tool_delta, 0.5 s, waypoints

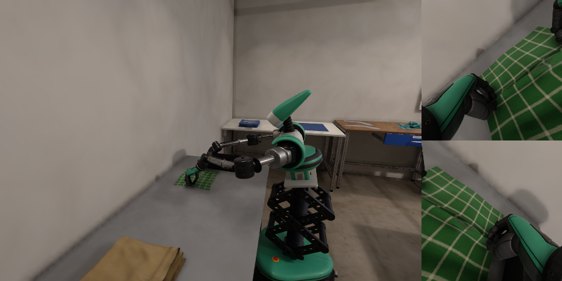R -70 667 1455, -2 100 0, -95 -2 30, 3, tips 16 42 121, 21 60 124, 4 61 124, -13 59 121, -28 62 109. L -129 667 1249, -3 100 0, 95 3 -31, 3, tips 16 -41 121, 21 -58 124, 4 -60 124, -13 -58 122, -28 -60 110. Base. Camera 681, 0 29 96, 100 1 0

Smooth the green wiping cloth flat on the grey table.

R499496508502500501497t501517493i499488496m500493499r500497500l500497500 L500507508498500501497t502485494i499511497m500505499r500503500l500503500 B500499500
